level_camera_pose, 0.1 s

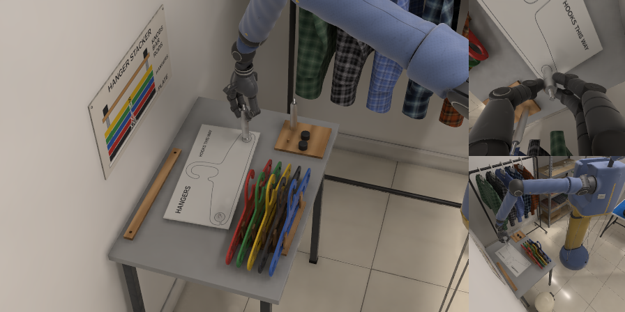R -16 1596 1802, 0 100 0, -61 0 79, 11, tips 0 -16 176, 15 19 178, -15 17 177. Base. Camera 2504, -2 71 71, 100 3 0
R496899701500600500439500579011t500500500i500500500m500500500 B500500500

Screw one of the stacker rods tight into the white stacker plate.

R496899701500600501439500579000t500523489i500477490m500480491
